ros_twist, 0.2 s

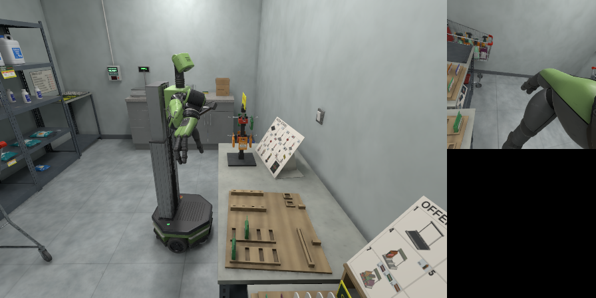R 308 -830 1217, 20 -18 -96, -40 -91 9, 96, tips 15 -12 123, 24 106 124, 7 106 125, -10 40 66. Base. Camera 481 -1553 1579, -7 91 -42, 100 9 1

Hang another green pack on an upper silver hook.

twist: {linear: {x: -0.002, y: 0.000, z: -0.114}, angular: {x: 0.00, y: 0.00, z: 0.00}}
gripper: {position: 0.096}
thumb: {thumb_x: 0.000, thumb_y: 0.000, thumb_z: 0.000}
index: {index_x: 0.000, index_y: 0.000, index_z: 0.000}
middle: {middle_x: 0.000, middle_y: 0.000, middle_z: 0.000}
ring: {ring_x: 0.000, ring_y: 0.000, ring_z: 0.000}
cmd_vel: {linear: {x: 0.000, y: 0.000}, angular: {z: 0.00}}
